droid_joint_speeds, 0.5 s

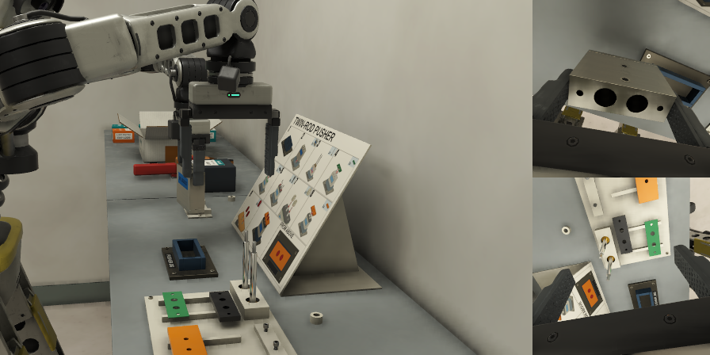R joints 133 73 -115 110 -74 101 -54, 373 -354 252, 0 0 -100, -100 0 0, 110. L joints 102 24 -98 109 -81 84 -88, 375 46 153, 0 1 -100, 15 -99 -1, 96. Torso joints 433. Base. Camera 193 -1206 436, 26 94 -22, 97 -26 3

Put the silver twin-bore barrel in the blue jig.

[0.00, 0.00, 0.00, 0.00, 0.00, 0.00, 0.01, 0.00, -0.15, -0.60, -0.01, -0.39, -0.10, -0.07, -0.06, 0.22, 0.001, 0.000, 0.000, 0.000]
